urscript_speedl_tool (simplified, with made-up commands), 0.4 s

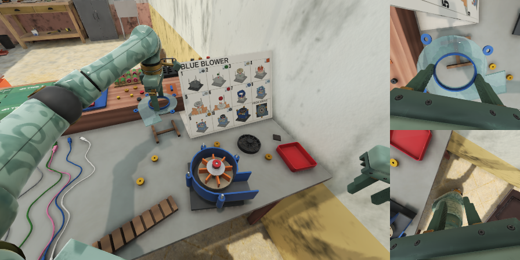R 390 350 138, 0 100 0, 84 0 -54, 34. L -144 353 504, 0 100 1, -1 1 -100, 85. Base. Head 15 46. Camera 525, 0 72 70, 100 0 0

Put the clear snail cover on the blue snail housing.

right: speedl(in_tool([0.000, 0.000, 0.000, 0.00, 0.00, 0.00]), a=5)
right: rq_move(176)
left: speedl(in_tool([0.002, 0.001, -0.251, 0.00, 0.00, -0.01]), a=5)
left: rq_move(82)
set_base([0.000, 0.000, 0.000])
set_head([0.00, 0.00])
